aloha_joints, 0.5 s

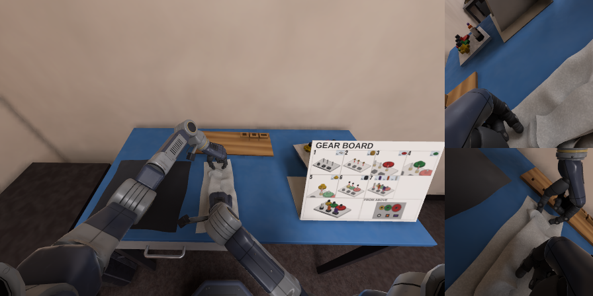R joints -35 5 -15 107 -25 -84 42, 380 24 859, 2 1 -100, 100 8 2, 23, tips 15 20 124, 15 73 125, 6 44 74, -10 40 66, -21 39 60. L joints 3 57 -37 36 68 -78 -79, 592 20 858, 0 -3 -100, 2 100 -3, 15, tips 15 -26 125, 15 -68 126, 6 -43 74, -10 -40 66, -22 -39 60. Torso joints 614. Base. Head 0 46. Camera 114 0 1477, 70 0 -72, 0 -100 0
[0.060, 1.001, -0.641, 0.625, 1.187, -1.363, -1.378, 0.16, 0.015, -0.026, 0.125, 0.015, -0.068, 0.126, 0.006, -0.043, 0.074, -0.010, -0.040, 0.066, -0.022, -0.039, 0.060, -0.605, 0.089, -0.267, 1.865, -0.439, -1.458, 0.738, 0.24, 0.015, 0.020, 0.124, 0.015, 0.073, 0.125, 0.006, 0.044, 0.074, -0.010, 0.040, 0.066, -0.021, 0.039, 0.060, 0.614, 0.000, 0.000, 0.000, 0.002, 0.799]

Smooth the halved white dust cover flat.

[0.060, 1.001, -0.640, 0.624, 1.187, -1.362, -1.378, 0.01, 0.015, -0.036, 0.125, 0.016, -0.058, 0.126, 0.006, -0.043, 0.074, -0.010, -0.040, 0.066, -0.021, -0.039, 0.060, -0.611, 0.097, -0.272, 1.856, -0.441, -1.461, 0.748, 0.11, 0.015, 0.029, 0.124, 0.015, 0.064, 0.125, 0.006, 0.044, 0.075, -0.010, 0.040, 0.066, -0.021, 0.039, 0.060, 0.614, 0.000, 0.000, 0.000, 0.003, 0.799]
